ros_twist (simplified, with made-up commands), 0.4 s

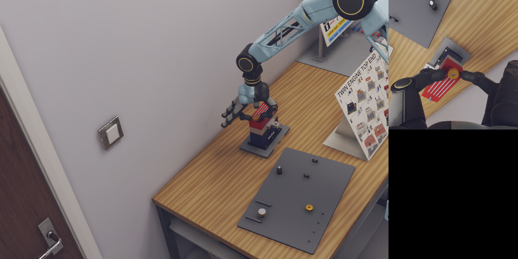R 794 20 156, 0 -1 -100, 76 65 0, 32, tips 0 -29 158, 30 122 160, 0 27 160, -30 119 162. Camera -174 1180 1424, 58 -50 -65, -73 -66 -14

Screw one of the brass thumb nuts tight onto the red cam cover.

twist: {linear: {x: 0.000, y: 0.000, z: 0.002}, angular: {x: 0.00, y: 0.00, z: 0.00}}
gripper: {position: 0.027}
thumb: {thumb_x: 0.000, thumb_y: 0.007, thumb_z: 0.000}
index: {index_x: 0.000, index_y: 0.000, index_z: 0.000}
middle: {middle_x: 0.000, middle_y: -0.010, middle_z: 0.000}
ring: {ring_x: 0.000, ring_y: 0.000, ring_z: 0.000}
